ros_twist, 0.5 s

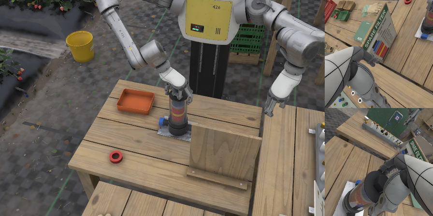R 550 -27 226, 0 0 -100, 26 97 0, 87, tips 10 -1 133, 26 103 135, 7 102 135, -11 43 71. L 591 364 350, -33 21 -92, -80 44 40, 104, tips 9 10 133, 26 -112 135, 6 -113 135, -11 -43 72. Base. Camera 1483 216 1186, -65 -22 -73, -30 95 -2

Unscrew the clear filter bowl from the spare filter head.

right_twist: {linear: {x: 0.000, y: 0.000, z: 0.000}, angular: {x: -0.01, y: -0.01, z: 0.01}}
right_gripper: {position: 0.075}
right_thumb: {thumb_x: 0.001, thumb_y: 0.012, thumb_z: 0.000}
right_index: {index_x: 0.000, index_y: -0.013, index_z: 0.000}
right_middle: {middle_x: 0.000, middle_y: -0.011, middle_z: 0.000}
right_ring: {ring_x: 0.000, ring_y: 0.000, ring_z: 0.000}
left_twist: {linear: {x: 0.001, y: -0.001, z: 0.000}, angular: {x: 0.00, y: 0.00, z: 0.00}}
left_gripper: {position: 0.104}
left_thumb: {thumb_x: 0.000, thumb_y: 0.000, thumb_z: 0.000}
left_index: {index_x: 0.000, index_y: 0.000, index_z: 0.000}
left_middle: {middle_x: 0.000, middle_y: 0.000, middle_z: 0.000}
left_ring: {ring_x: 0.000, ring_y: 0.000, ring_z: 0.000}
cmd_vel: {linear: {x: 0.000, y: 0.000}, angular: {z: 0.000}}
